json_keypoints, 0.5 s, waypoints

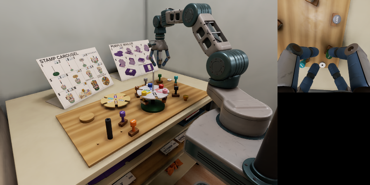R 665 -183 167, -1 0 -100, 79 -61 -1, 38, tips 0 -29 157, 28 0 157, 0 29 158, -28 0 157. Base. Camera -85 543 452, 73 -53 -43, -60 -80 -2
{"arm": {"points": [666.6, -183.8, 287.1, 642.1, -165.7, 167.4, 688.6, -201.2, 166.9], "thumb": [0.0, -28.8, 157.2], "index": [28.0, 0.0, 156.9], "middle": [0.0, 28.7, 157.7], "ring": [-28.5, 0.0, 157.2]}, "base": [0.0, 0.0, 0.000]}

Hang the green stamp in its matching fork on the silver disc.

{"arm": {"points": [690.6, -218.2, 244.5, 676.2, -192.5, 124.5, 704.6, -244.2, 124.5], "thumb": [0.0, -28.3, 157.1], "index": [28.0, 0.0, 157.0], "middle": [0.0, 28.5, 157.7], "ring": [-29.2, 0.0, 157.0]}}
